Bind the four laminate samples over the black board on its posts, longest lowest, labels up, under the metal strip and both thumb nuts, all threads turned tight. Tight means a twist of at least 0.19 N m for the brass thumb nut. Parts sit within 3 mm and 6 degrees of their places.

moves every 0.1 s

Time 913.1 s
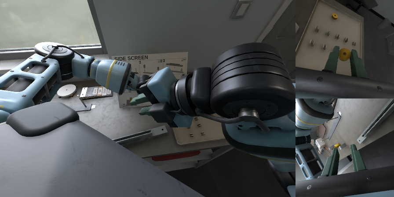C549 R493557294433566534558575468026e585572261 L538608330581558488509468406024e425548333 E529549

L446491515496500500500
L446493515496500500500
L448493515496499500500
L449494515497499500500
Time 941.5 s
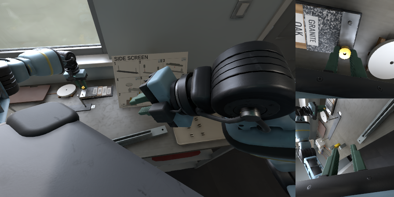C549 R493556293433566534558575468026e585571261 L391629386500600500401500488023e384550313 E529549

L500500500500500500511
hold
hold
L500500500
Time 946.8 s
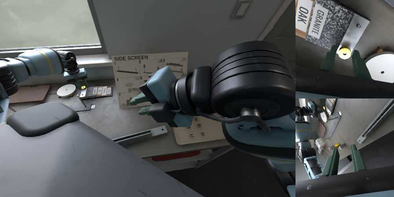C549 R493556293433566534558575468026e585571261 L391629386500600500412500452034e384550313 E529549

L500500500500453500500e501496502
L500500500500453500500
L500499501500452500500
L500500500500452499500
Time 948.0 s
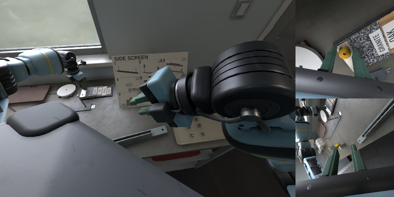C549 R493556293433566534558575468026e585571261 L391629386500600500585500448034e384550313 E529549

L500500500500496500500
hold
L500500500500500500479
hold
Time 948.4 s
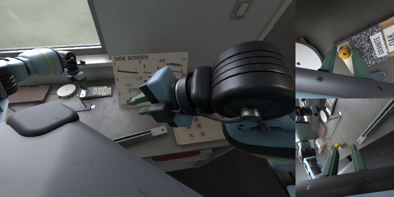C549 R493556293433566534558575468026e585571261 L391629386500600500587500451027e384550313 E529549

hold
hold
L500500500500511500500e501497502
L500500500500530500500
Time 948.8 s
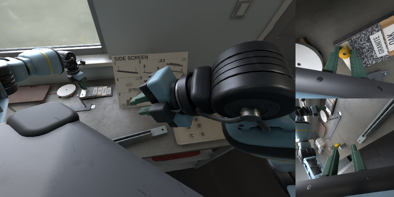C549 R493556293433566534558575468026e585571261 L391629386500600500584500445024e385549314 E529549

L500501500500543500500
L500501500500547500500
L500501500500547500500
L500501500500547500500
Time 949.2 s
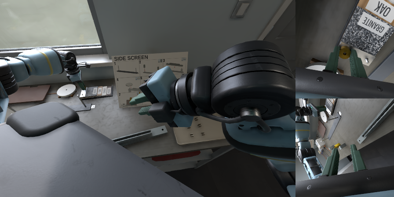C549 R493556293433566534558575468026e585571261 L391629386500600500531500405023e385549314 E529549

L500501500500548500500
L500501500500548500500
L500501500501547500500
L500501500501547500500e499497499
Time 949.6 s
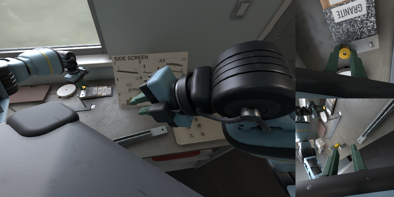C549 R493556293433566534558575468026e585571261 L391629386500600500461500408023e384550313 E529549

L500501500500547500500
L500501500500548501500
L500501500501548501500
L500501500500547500500
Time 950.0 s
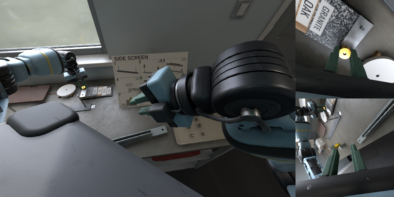C549 R493556293433566534558575468026e585571261 L391629386500600500410500456023e384549313 E529549

L500501500500537500500
L500501500500518500500
hold
hold
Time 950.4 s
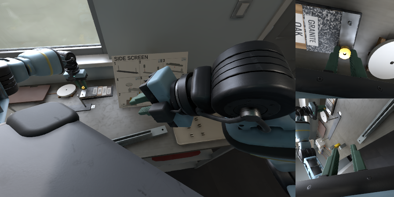C549 R493556293433566534558575468026e585571261 L391629386500600500401500488023e384550313 E529549

L500501500500499500511
hold
L500500500
L500499500500500500500
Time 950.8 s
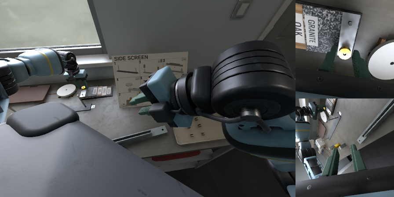C549 R493556293433566534558575468026e585571261 L391629386500600500401500487034e384550313 E529549

L500499500500497500500
L500500500500480500500
L500500500500462500500
L500500500500454500500
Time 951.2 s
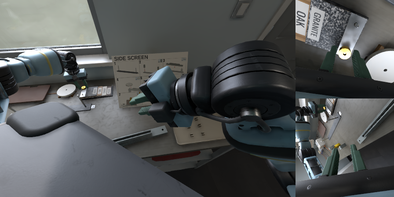C549 R493556293433566534558575468026e585571261 L391629386500600500409500459034e384550313 E529549

L500500500500453500500e501497502
L500500500500453500500
L500499501500453499500
L500500500500453499500
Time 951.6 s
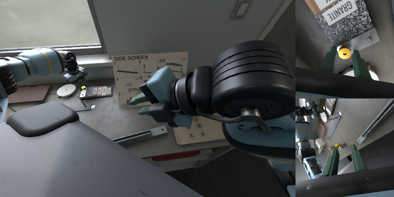C549 R493556293433566534558575468026e585571261 L391629386500600500457500410034e385549313 E529549

L500500500500452500500
L500500500500452500500
L500500500500453500500
L500500500500453500500
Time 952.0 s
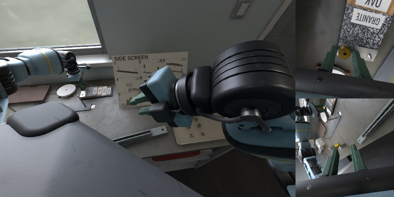C549 R493556293433566534558575468026e585571261 L391629386500600500527500404034e384549313 E529549

L500500500500453500500
L500500500500453500500e501498502
L500500500500456500500
L500500500500473500500
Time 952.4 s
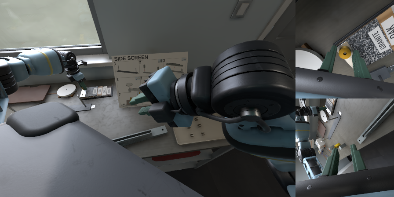C549 R493556293433566534558575468026e585571261 L391629386500600500582500443034e385549314 E529549

L500500500500490500500
L500500500
L500500500500500500479
hold
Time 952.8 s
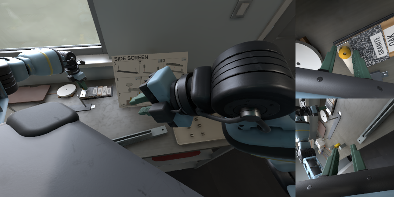C549 R493556293433566534558575468026e585571261 L391629386500600500587500451027e385549314 E529549

hold
hold
L500500500500504500500
L500500500500520500500
